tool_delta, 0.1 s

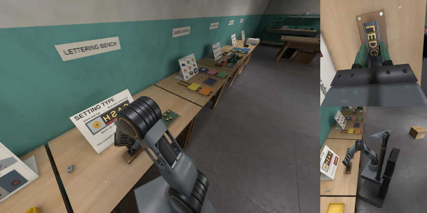R -143 668 390, 34 85 39, 75 0 -66, 31. Base. Camera 732, 0 66 75, 100 0 0

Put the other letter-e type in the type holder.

R505500492500500500500 B500500500
